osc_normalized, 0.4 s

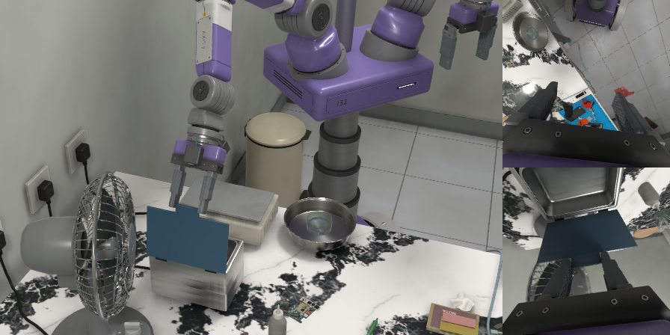R 414 -665 254, 44 -46 -77, 72 69 0, 50. L 430 -11 441, 0 0 -100, 0 100 0, 94. Camera 1452 -1097 1117, -72 40 -57, 47 88 2

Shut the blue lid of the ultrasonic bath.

[-0.225, 0.249, -0.160, -0.037, -0.039, 0.008, 0.02, 0.000, 0.000, 0.000, 0.000, 0.000, 0.000, -1.00]
